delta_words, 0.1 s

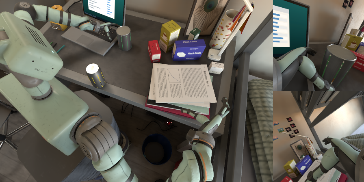R 213 472 205, -18 25 95, 97 -13 22, 81, tips 13 -31 89, 18 110 90, 3 111 91. L -147 690 795, 72 55 -42, -50 0 -86, 81, tips 13 20 98, 18 -99 98, 3 -100 99. Camera 1645, -2 88 47, 100 2 0

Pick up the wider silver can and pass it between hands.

R right 0t500500500i500500500m500500500 L right 24 down 20 near 11 tipaway 0t500500500i500500500m500501500
